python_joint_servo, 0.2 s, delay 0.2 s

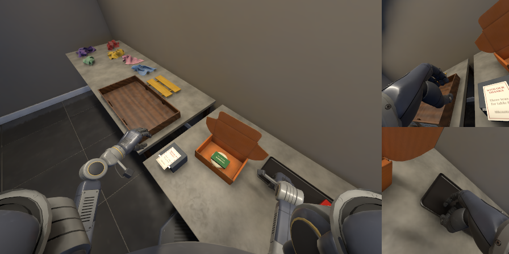R joints 7 -25 27 109 -1 -51 20, 284 -416 824, 0 -1 -100, 67 -74 1, 10, tips 16 39 121, 21 80 126, 2 49 126, -13 64 122, -28 106 101. L joints -45 -26 58 119 68 -44 -47, 437 213 1004, 51 -24 -83, -74 37 -56, 30, tips 15 -24 125, 21 -69 125, 4 -69 125, -13 -70 122, -28 -72 109. Torso joints 671. Base. Head 0 52. Camera 106 1 1526, 62 0 -78, 0 -100 0
right.servo_j([0.114, -0.442, 0.473, 1.911, -0.019, -0.887, 0.353])
right.gripper.move(0.010)
right.move_thumb(0.016, 0.039, 0.121)
right.move_index(0.021, 0.080, 0.126)
right.move_middle(0.002, 0.049, 0.126)
right.move_ring(-0.013, 0.064, 0.122)
right.move_little(-0.028, 0.106, 0.101)
left.servo_j([-0.780, -0.462, 1.020, 2.069, 1.187, -0.776, -0.825])
left.gripper.move(0.030)
left.move_thumb(0.015, -0.024, 0.125)
left.move_index(0.021, -0.069, 0.125)
left.move_middle(0.004, -0.069, 0.125)
left.move_ring(-0.013, -0.070, 0.122)
left.move_little(-0.028, -0.072, 0.109)
torso.move(0.671)
base.move(0.000, 0.000, 0.000)
head.move(0.000, 0.899)

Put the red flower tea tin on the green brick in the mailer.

right.servo_j([0.113, -0.403, 0.520, 1.880, -0.004, -0.904, 0.320])
right.gripper.move(0.000)
right.move_thumb(0.017, 0.051, 0.118)
right.move_index(0.021, 0.076, 0.125)
right.move_middle(0.004, 0.040, 0.122)
right.move_ring(-0.013, 0.058, 0.122)
left.servo_j([-0.781, -0.460, 1.020, 2.070, 1.181, -0.777, -0.820])
left.gripper.move(0.031)
left.move_index(0.021, -0.070, 0.125)
